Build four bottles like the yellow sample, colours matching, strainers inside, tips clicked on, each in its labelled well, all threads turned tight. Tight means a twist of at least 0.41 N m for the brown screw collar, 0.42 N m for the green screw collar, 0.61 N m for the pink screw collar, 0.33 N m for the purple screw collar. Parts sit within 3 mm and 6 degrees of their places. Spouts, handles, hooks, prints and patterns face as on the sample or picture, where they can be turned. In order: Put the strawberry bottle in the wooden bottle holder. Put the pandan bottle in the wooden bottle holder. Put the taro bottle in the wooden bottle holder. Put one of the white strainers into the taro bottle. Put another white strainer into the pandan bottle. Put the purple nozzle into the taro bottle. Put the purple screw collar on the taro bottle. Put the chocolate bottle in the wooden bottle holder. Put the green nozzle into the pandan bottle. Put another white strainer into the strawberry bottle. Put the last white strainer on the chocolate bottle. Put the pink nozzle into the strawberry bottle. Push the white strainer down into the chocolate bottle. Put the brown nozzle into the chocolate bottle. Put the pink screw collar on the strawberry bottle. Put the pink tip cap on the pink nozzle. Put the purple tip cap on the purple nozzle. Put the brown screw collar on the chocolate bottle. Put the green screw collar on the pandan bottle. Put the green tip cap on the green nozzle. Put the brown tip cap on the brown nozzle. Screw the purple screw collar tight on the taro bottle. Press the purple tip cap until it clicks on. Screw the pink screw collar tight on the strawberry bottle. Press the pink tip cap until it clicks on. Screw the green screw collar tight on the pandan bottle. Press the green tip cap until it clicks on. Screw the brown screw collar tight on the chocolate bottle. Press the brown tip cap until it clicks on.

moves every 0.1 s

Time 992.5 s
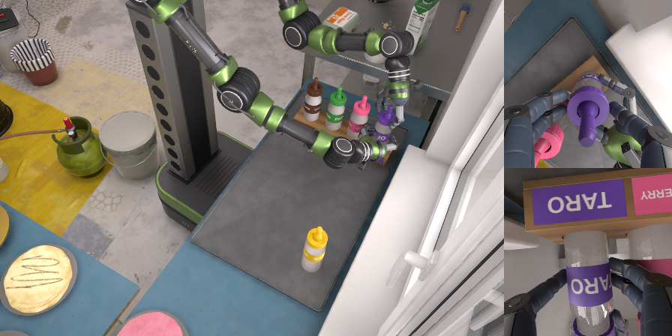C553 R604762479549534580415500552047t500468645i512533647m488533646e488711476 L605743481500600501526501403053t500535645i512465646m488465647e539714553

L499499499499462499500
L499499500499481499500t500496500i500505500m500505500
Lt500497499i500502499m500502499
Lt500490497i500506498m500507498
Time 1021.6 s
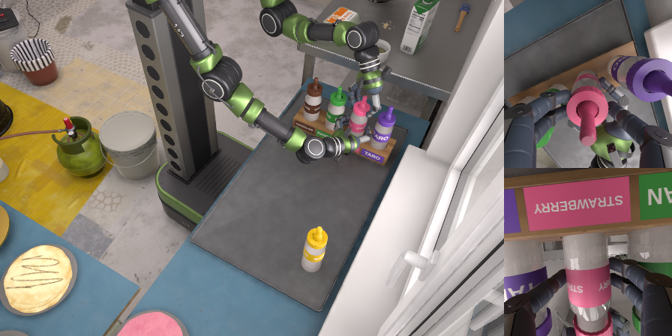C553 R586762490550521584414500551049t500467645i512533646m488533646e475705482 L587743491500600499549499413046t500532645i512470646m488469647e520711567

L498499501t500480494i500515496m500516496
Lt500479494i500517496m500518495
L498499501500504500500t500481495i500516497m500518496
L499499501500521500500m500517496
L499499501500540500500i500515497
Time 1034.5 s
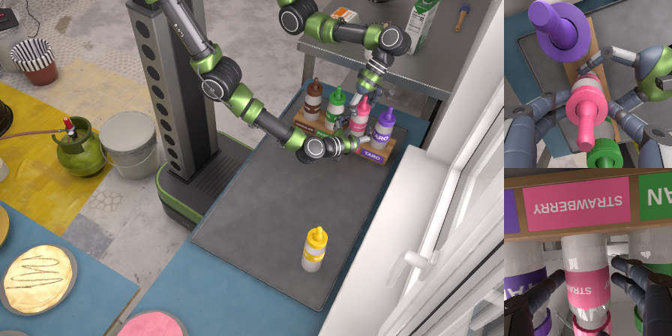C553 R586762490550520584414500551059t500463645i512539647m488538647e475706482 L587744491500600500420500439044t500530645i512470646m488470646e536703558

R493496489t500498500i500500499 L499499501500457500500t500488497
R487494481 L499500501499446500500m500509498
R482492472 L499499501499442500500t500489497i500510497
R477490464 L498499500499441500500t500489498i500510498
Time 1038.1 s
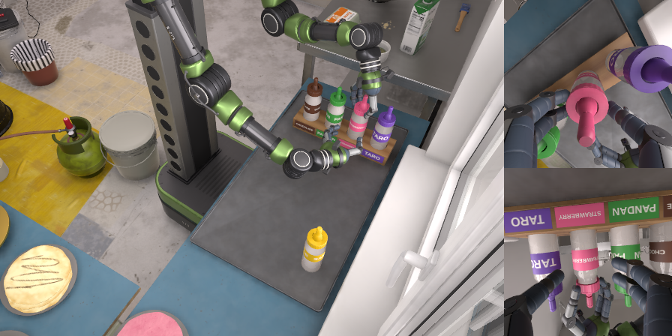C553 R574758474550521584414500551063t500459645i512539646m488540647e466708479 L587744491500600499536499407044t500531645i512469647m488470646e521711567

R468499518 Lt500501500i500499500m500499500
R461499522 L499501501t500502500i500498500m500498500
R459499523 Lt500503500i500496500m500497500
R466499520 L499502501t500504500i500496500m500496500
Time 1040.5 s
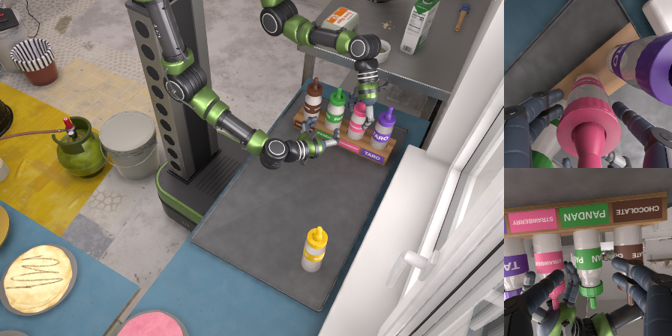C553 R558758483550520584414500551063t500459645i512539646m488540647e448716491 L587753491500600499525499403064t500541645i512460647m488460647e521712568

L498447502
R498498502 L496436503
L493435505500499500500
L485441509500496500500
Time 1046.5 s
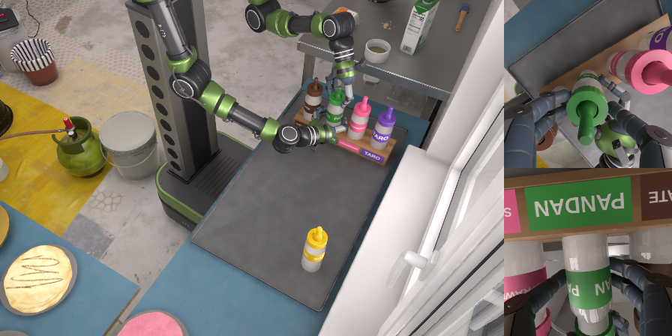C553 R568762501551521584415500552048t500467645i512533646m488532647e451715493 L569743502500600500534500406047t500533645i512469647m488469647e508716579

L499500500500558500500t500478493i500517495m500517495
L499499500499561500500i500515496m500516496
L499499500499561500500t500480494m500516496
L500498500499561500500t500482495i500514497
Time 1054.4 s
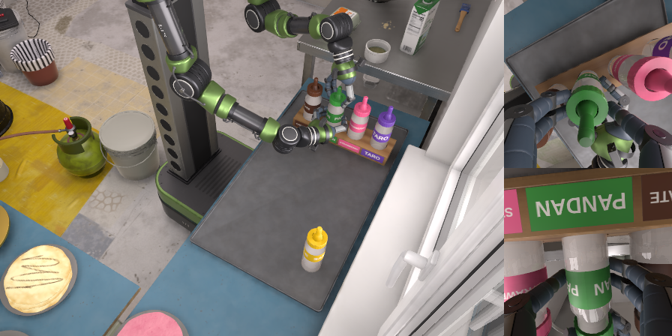C553 R568762501551521584414500552048t500467645i512533646m488532646e452715493 L569743502500600500549500413044t500531645i512470646m488470646e507716579

L499499501500519500500m500510498
L499499501500537500500t500487497
L499499501500551500500i500510498
L500499501499558500500
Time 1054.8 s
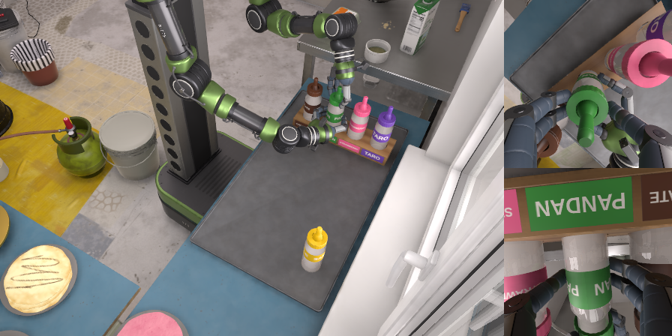C553 R568762501551521583415500552048t500467645i512533646m488532647e452715493 L569743502500600501528501404044t500531645i512470647m488470646e509716578

L500499501499560500500
L500499500499561500500
L499499500500561500500
L499499500500558500500t500490498i500508498m500507498
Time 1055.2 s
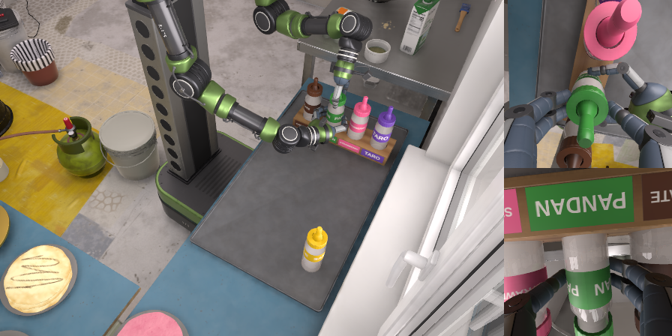C553 R568762501551521583415500552048t500467645i512533646m488532647e451715493 L569744502500600500455500411044t500531645i512470647m488470646e516714574

L499499500500544501500t500497500i500503500m500502500
L499499500500523501500t500501500i500499500m500499500
L499499501500493501500t500502500i500498500m500498500
L499500501500467500500t500503500i500497500m500497500
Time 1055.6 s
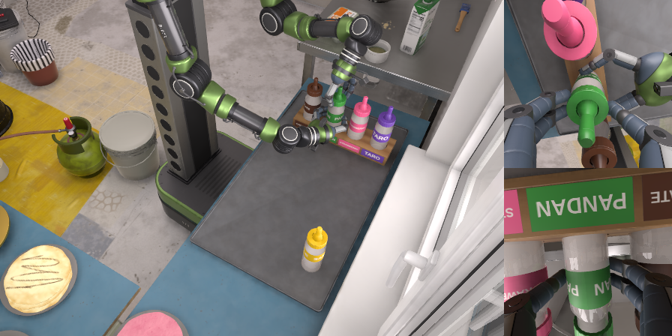C553 R568762501551521583415500552048t500467645i512533646m488532646e451715493 L569744502500600500426500432047t500533645i512469647m488469647e520712570

L499500501500449500500t500503500i500496500m500496500
L499499501500442500500
L499499500499440500500
L499499500499439499500
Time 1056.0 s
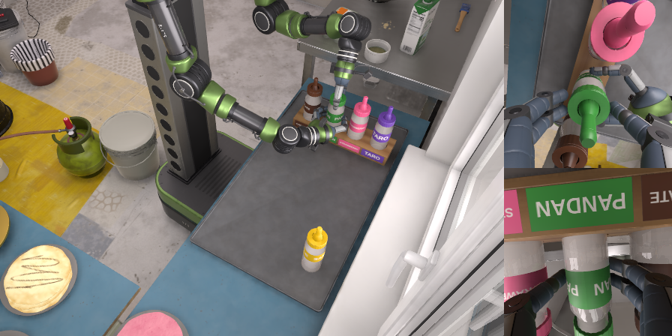C553 R568762501551521583415500552048t500467645i512533646m488532646e452715493 L569744502499600501478501402054t500536645i512465647m488465647e513715576

L499499500499439499500i500499500
L499499500499442499500t500496500i500504500m500504500
L499499500499457499500t500495500i500505500m500505500
L499499500499478499500
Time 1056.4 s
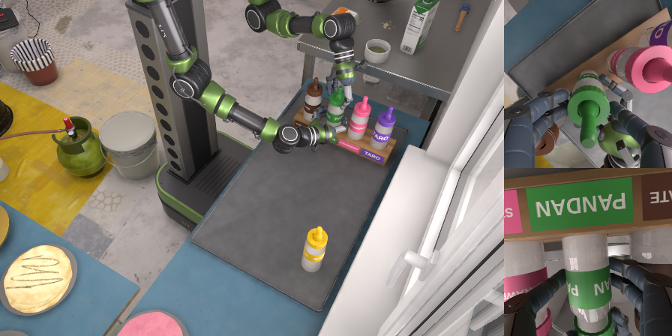C553 R568762501551521584415500552048t500467645i512533646m488532646e452715493 L569744502500600500540500408050t500534645i512467647m488467647e507716579

L500499500500508499500t500498500i500501500m500501500
L500499501500533500500t500492498i500506499m500505499
L500499501500550500500t500483495i500513497m500512497
L499499500500558500500t500478493i500516496m500516496
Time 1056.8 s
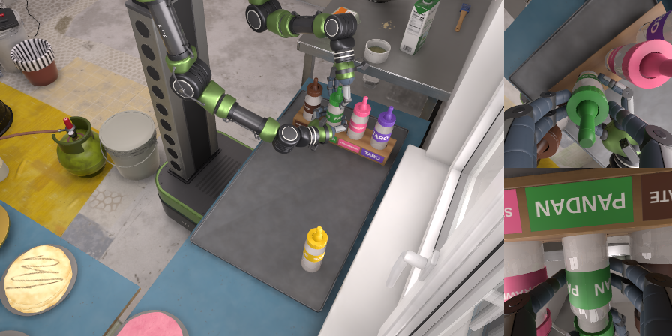C553 R568762501551521584415500552048t500467645i512533646m488532646e452715493 L569744502500600500520500402045t500532645i512470646m488470646e509716579

L499499500500561500500t500481494i500514496m500514496
L499499500499561500500t500481495i500515497m500515497
L499499500499561500500t500482496i500514497m500514497
L499498500499558501500t500487497i500510498m500511498
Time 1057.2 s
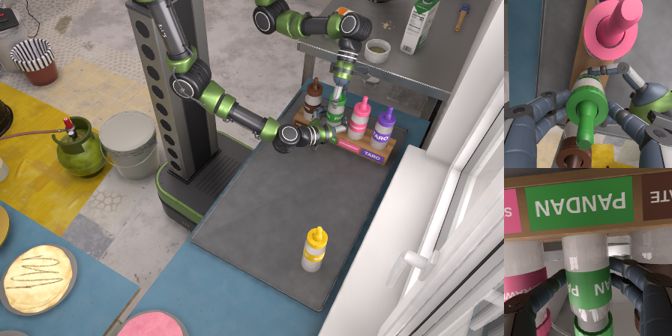C553 R568762501551521583415500552048t500467645i512533646m488532647e451715493 L569744502501600500455500411043t500531644i512470646m488470646e515714574

L500499500500544501500t500495499i500504499m500504499
L500499500500523501500t500501500i500499500m500499500
L499499500500493500500t500502500i500498500m500498500
L499499501500467500500t500503500i500497500m500497500
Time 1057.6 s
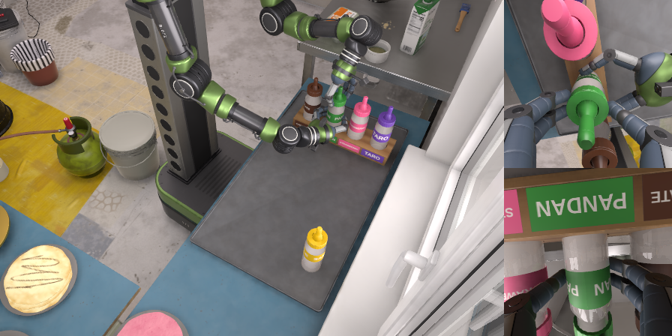C553 R568762501551521583415500552048t500467645i512533646m488532646e451715493 L569744502500600500428500431047t500533645i512469646m488469646e520712570

L499499501500449500500i500497500m500497500
L499499501499442500500t500502500i500497500m500497500
L499499500499440500500i500498500
L499500500499439500500
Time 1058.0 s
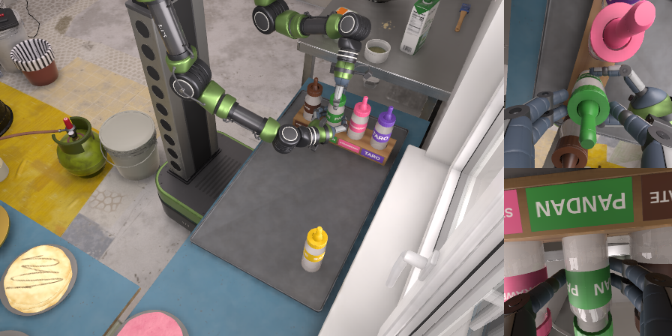C553 R568762501551521584415500552048t500467645i512533646m488532646e452715493 L569744502500600501478500402052t500535645i512466646m488466646e513715576

L499499500499439499500
L499499500499442499500t500496500i500504500m500504500
L499499500499457499500t500499500i500505500
L499499500499478500500t500501500m500505500
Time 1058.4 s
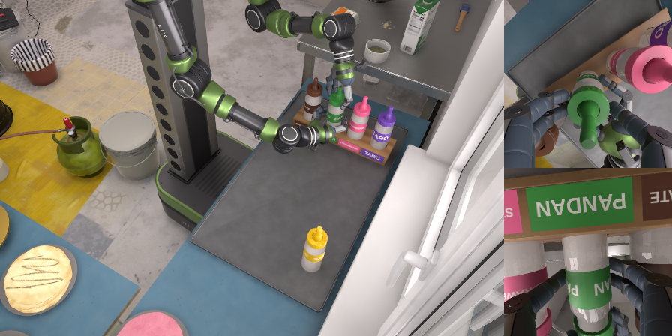C553 R568762501551521584415500552048t500467645i512533646m488532646e452715493 L569744502500600500540500408049t500534645i512468646m488468646e507716580

L499499500500508500500t500498500i500501500m500501500
L499499500500533500500t500489499i500506499m500506499
L500499501500550499500t500480495i500512497m500512497
L500499500500558500500t500477493i500516496m500516496
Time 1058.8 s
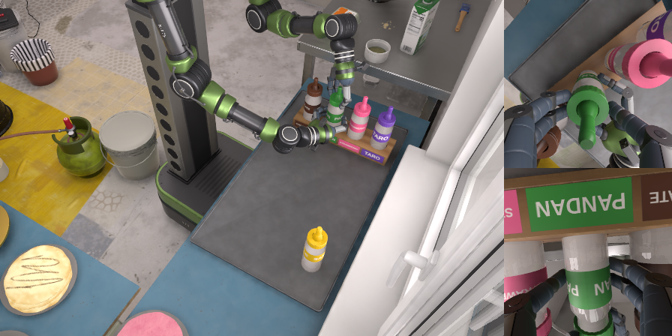C553 R568762501551521584415500552048t500467645i512533646m488532646e452715493 L569744502500600500520500402045t500532645i512470646m488470646e509716579

L499499501500561500500t500480494i500515496m500515496
L499499500499561500500i500516496m500516496
L499499500499561500500t500482495
L499499500499558500500t500483496i500515497m500515497
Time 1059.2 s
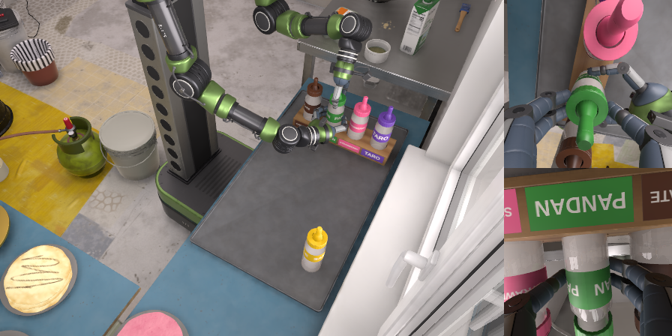C553 R568762501551521583415500552048t500467645i512533646m488532646e451715493 L569744502500600500455500411043t500530644i512470646m488470646e515714574

L499498500500543501500t500484496
Li500514497m500514497
Lt500484496
Lt500485496i500513497m500513497
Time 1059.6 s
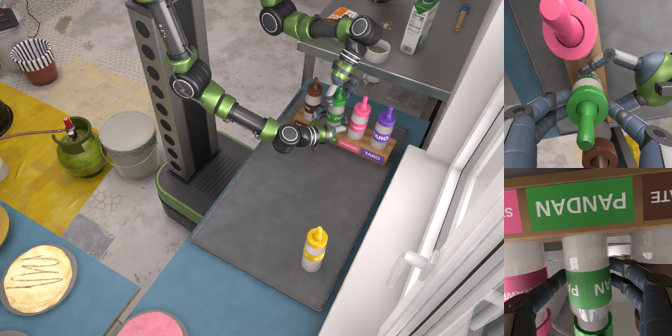C553 R568762501551521583415500552048t500467645i512533646m488532646e451715493 L569744502500600500426500433044t500531645i512470646m488470646e520712570

hold
L499499500499500500500i500512497m500512497
Lt500486497
hold
hold
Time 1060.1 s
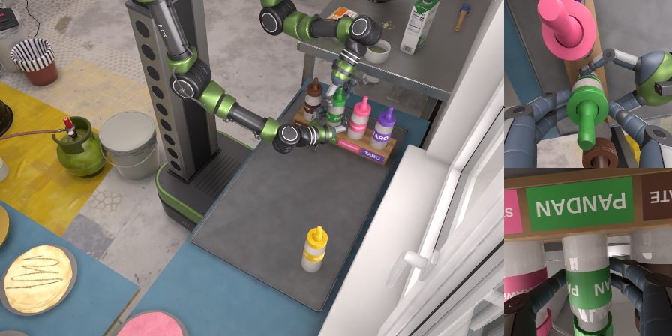C553 R568762501551521583415500552048t500467645i512533646m488532646e451715493 L569744502500600500425500433044t500531645i512471646m488470646e520712570

L499499501500501500500t500492499i500506499m500506499
L499499501500499500500t500499500i500500501m500500501
L499499501500484500500t500501500i500498500m500498500
L499500501500465500500t500502500i500497500m500497500
L499500501500449500500t500503499i500496499m500496499
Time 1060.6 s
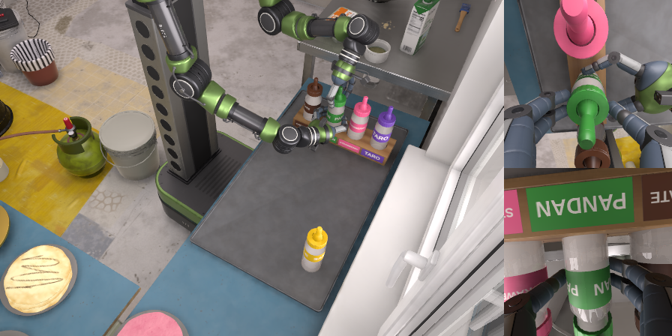C553 R568762501551521584415500552048t500467645i512533646m488532646e452715493 L569744502500600500441500419049t500534645i512468647m488468646e519713571

L499500501500442500500i500497500m500497500
L499499500499440500500
L499499500499439500500t500501500i500498500
L499499500499439499500m500499500
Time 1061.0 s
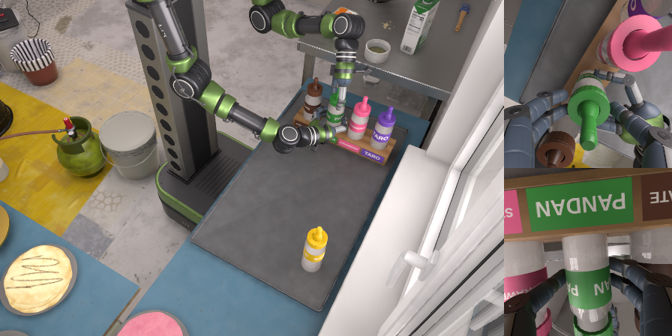C553 R568762501551521584415500552048t500467645i512533646m488532646e452715493 L569744502499600500503500400053t500536644i512465646m488466646e511715577

L499499500499442499500t500497501i500504500m500504500
L499499500499457499500t500496501m500505500
L499499500499478500500t500496501
L500499500500508500500t500499500i500500501m500501500
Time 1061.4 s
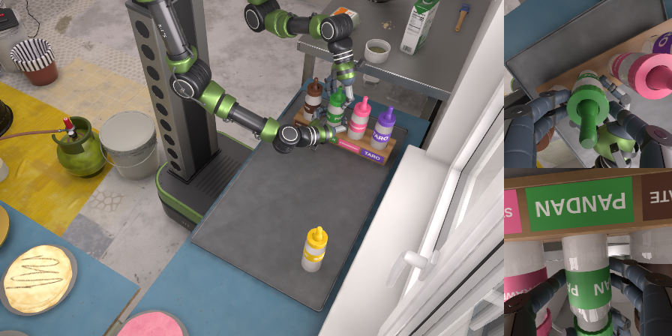C553 R568762501551521584415500552048t500467645i512533646m488532646e452715493 L569744502500600500546500411048t500533646i512469646m488469647e507716580

L500500501500533500500t500494499i500504499m500504499
L500500501500550500500t500485496i500511498m500510498
L499499500500558500500t500477493i500517496m500516496
L499499500499561500500t500479494i500514496
